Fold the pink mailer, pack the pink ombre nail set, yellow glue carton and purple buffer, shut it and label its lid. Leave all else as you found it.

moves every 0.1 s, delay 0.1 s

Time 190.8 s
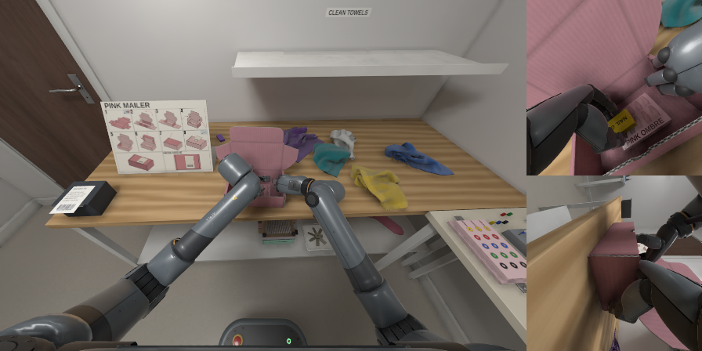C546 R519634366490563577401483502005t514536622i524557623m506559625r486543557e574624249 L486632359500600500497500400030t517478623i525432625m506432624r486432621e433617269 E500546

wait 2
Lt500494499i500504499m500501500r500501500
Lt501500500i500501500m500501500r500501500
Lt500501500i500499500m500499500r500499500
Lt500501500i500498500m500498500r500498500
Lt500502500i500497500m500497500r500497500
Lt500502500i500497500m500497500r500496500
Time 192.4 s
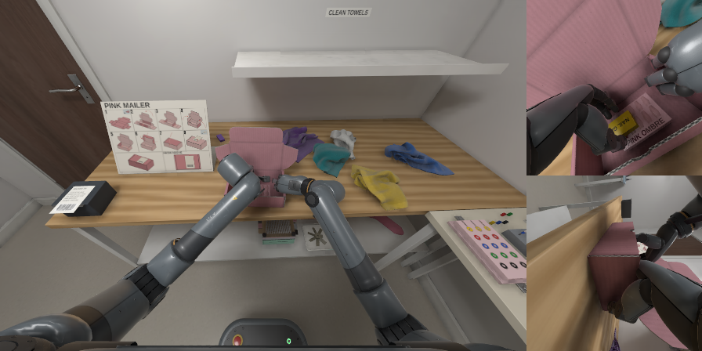C546 R519634366490563577401483502005t514536622i524557623m506559625r486543557e574624249 L486630359500600500497500400044t517483623i527420624m506424625r485424621e433616270 E500546

L500461493i500503500
Ri500499500m500493497 L500472484
L499484483e497500500
hold
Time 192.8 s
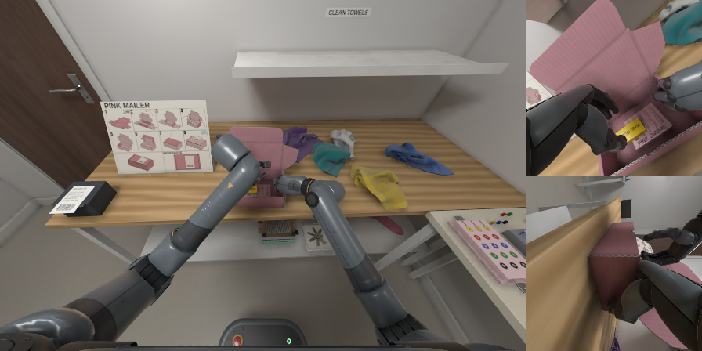C546 R519634366490563577401483502005t514536622i524558623m506559625r486543557e574624249 L486614355500600500497500400043t517483623i526423624m506424625r485424621e435614274 E500546

L500499499
hold
hold
L500501501
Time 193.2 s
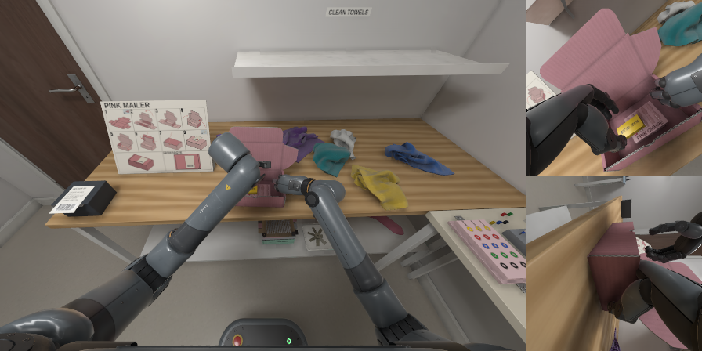C546 R519634366490563577401483502005t514536622i524558624m506559625r486543557e574624249 L486612353500600500497500400043t517483623i526423624m506424625r485424621e434614274 E500546

R499506500 L497501500
R494504500 L483498496
R486503500 L467494492
R477502499500499500500 L455493489
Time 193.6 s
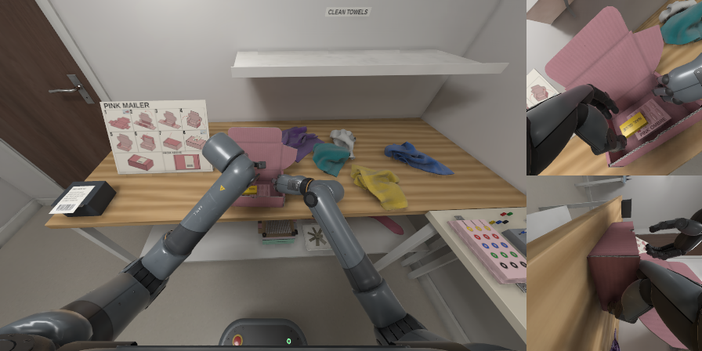C546 R517634366490564577401483502006t514536622i524557623m506558625r486543557e573624249 L481611351500600500497500400043t517483623i526424624m506424625r485424621e431614273 E500546

R472502499500499500500 L448492487
R471503499e491500505 L447493487499501500500
R472503499500499501500e498498507 L448493488499502500500
R473503499e501497509 L449495489500504501500
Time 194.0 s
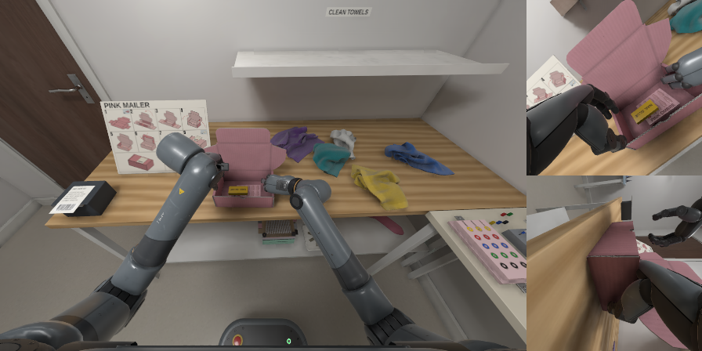C546 R507634365489564576401483501006t514536622i524557623m506558625r486543557e569624251 L460608345501600500496500400043t517483623i526424624m506424625r485424621e422616264 E500546

R473503499500499500500e499498509 L449497490500505501500
R473503498e494499508 L447498491500505500500
R472502498500499500500e493499508 L447499492500505500500
R472502499e495498510 L447499492500506500500
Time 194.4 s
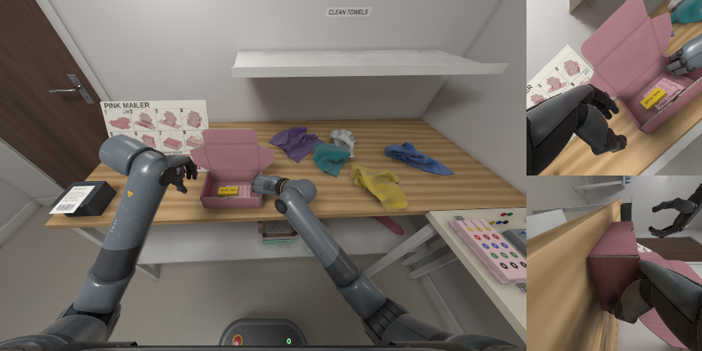C546 R496634365488564576401483499006t514536622i524557623m506558625r486543557e568623255 L437606341500600500489500401043t517483623i526424624m506424625r485424621e413616254 E500546

R472503499500499501500e496497511 L447499492500506500500
R472503499e496496512 L447499492500506500500
R472502499500499500500e496496513 L448499492500506500500
R474502499e496496513 L454500493499505500500
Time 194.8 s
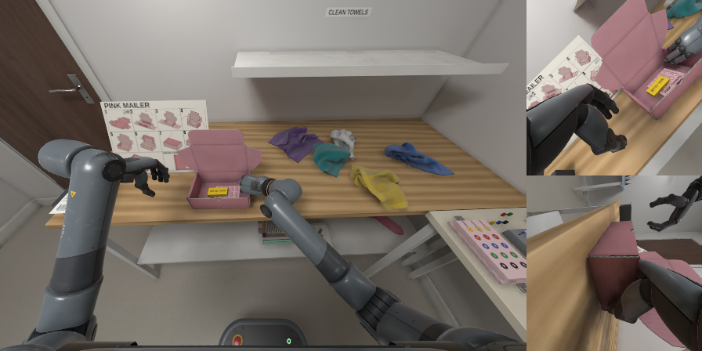C546 R484634364487564576402483498006t514536622i524557623m506559625r486543557e566622260 L414606337501600500479500402043t517483623i526424624m506424625r485424621e407614246 E500546

R477503499500499500500e496496511 L463500495500504501500
R485503499 L479500497
L493500499500501500500
hold
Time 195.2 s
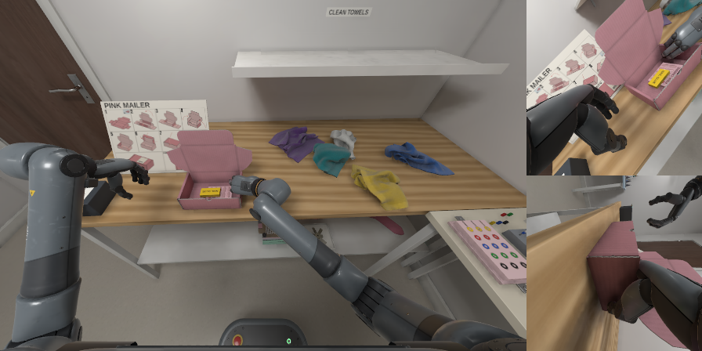C546 R477634364487564576401483497006t514536622i524557623m506558625r486543557e565620264 L402606335500600500474500403043t517483623i526424624m506424625r485424621e403612244 E500546

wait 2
L500500500
hold
L500500499
hold
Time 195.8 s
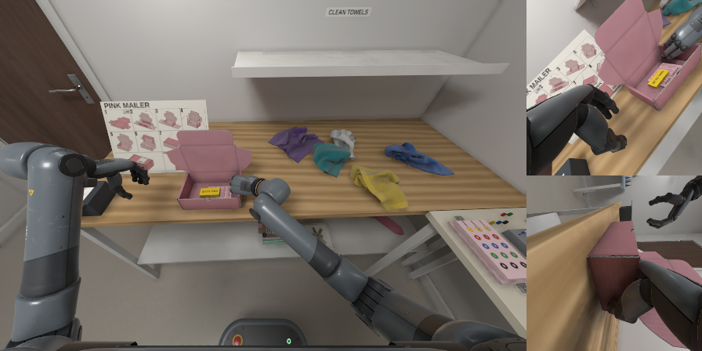C546 R477634364487564576402483497006t514536622i524557623m506559625r486543557e564620264 L402605335500600500474500403043t517483623i526424624m506424625r485424621e403612244 E500546

L500500500
hold
Rt502509497
Rt501505499m500497499
Rt501500500i500499500m500499500
Rt500499500i500501500m500501500
Rt500499500i500502500m500502500
Rt500498500i500503500m500503500
Rt501497500i500504500m500503500
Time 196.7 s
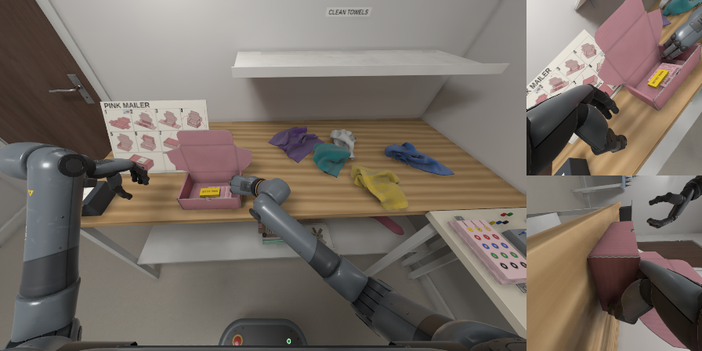C546 R477634364487564576402483497009t514534622i525558623m506560625r486543557e564620264 L402605335500600500474500403043t517483623i526424624m506424625r485424621e403612244 E500546

Rt502490501i501510501m500510500r500498503
Ri501510501r500497505
Rt502493501r500498509
Rr500499508
